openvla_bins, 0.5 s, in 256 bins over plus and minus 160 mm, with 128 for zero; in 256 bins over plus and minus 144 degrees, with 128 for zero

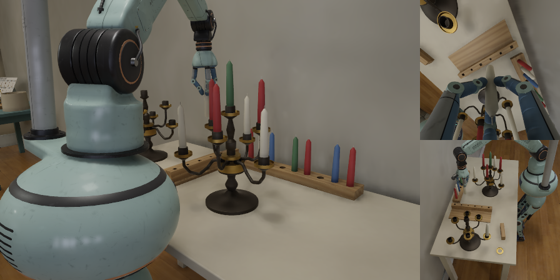R -14 -184 1217, 5 96 26, 96 3 -28, 14, tips 0 -14 146, 15 8 147, -13 8 147. Base. Camera 1172, -3 -96 -26

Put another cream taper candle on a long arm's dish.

41 117 175 128 128 128 0 128 128 128 128 128 128 128 128 128 128 128 128
